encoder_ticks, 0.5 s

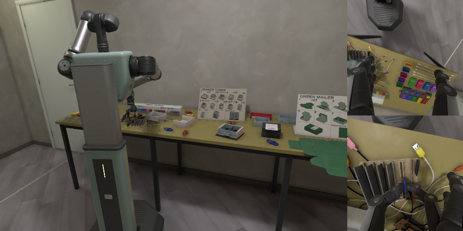R joints 76 2 -105 71 -70 -8 71, 513 30 43, 0 0 -100, 3 100 0, 0, tips 0 -9 145, 23 91 137, 0 7 147, -23 91 138. L joints 154 -17 146 132 32 29 81, 403 330 336, 0 0 -100, 0 100 0, 126, tips 0 76 145, 23 -74 147, 0 -74 147, -23 -74 147. Torso joints 826. Base. Camera -1153 -531 659, 94 11 -32, 11 -99 -4
2917,2069,850,2850,1247,1958,2852,0,0,-9,145,23,91,137,0,7,147,-23,91,138,3795,1854,3707,3552,2412,2373,2966,126,0,76,145,23,-74,147,0,-74,147,-23,-74,147,826,0,0,2048

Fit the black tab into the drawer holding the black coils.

2916,2068,848,2844,1245,1959,2848,0,0,-5,143,23,91,137,0,0,144,-23,91,138,3795,1854,3707,3552,2412,2373,2966,126,0,76,145,23,-74,147,0,-74,147,-23,-74,147,826,0,0,2048
